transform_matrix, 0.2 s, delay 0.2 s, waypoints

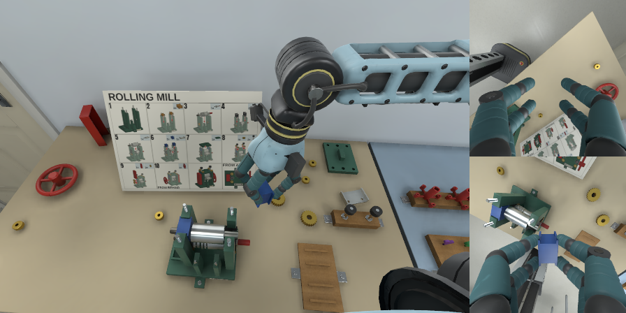R 323 -132 1114, -6 17 -98, 12 -98 -18, 19, tips 19 -17 129, 19 18 131, -19 18 131, -19 -18 130. L 333 399 1130, 0 0 -100, 87 50 0, 35, tips 18 26 131, 19 -25 131, -19 -26 131, -19 26 131. Base. Camera 125 -21 1484, 60 -17 -78, -28 -96 0
right matrix: 0.990 0.122 -0.065 0.323 0.131 -0.977 0.171 -0.132 -0.043 -0.178 -0.983 1.114; gripper: 0.019; thumb: 0.019 -0.017 0.129; index: 0.019 0.018 0.131; middle: -0.019 0.018 0.131; ring: -0.019 -0.018 0.130
left matrix: -0.498 0.867 -0.005 0.333 0.867 0.498 0.002 0.399 0.004 -0.003 -1.000 1.130; gripper: 0.035; thumb: 0.018 0.026 0.131; index: 0.019 -0.025 0.131; middle: -0.019 -0.026 0.131; ring: -0.019 0.026 0.131
base: 0.000 0.000 0.000

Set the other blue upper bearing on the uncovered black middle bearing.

right matrix: 0.939 -0.331 -0.089 0.305 -0.301 -0.921 0.248 -0.072 -0.164 -0.206 -0.965 1.070; gripper: 0.005; thumb: 0.019 0.014 0.111; index: 0.019 -0.027 0.094; middle: -0.019 -0.028 0.093; ring: -0.019 0.028 0.095
left matrix: -0.498 0.867 -0.004 0.333 0.867 0.498 0.002 0.400 0.004 -0.002 -1.000 1.130; gripper: 0.036; thumb: 0.019 0.026 0.131; index: 0.019 -0.026 0.131; middle: -0.019 -0.027 0.131; ring: -0.019 0.027 0.131
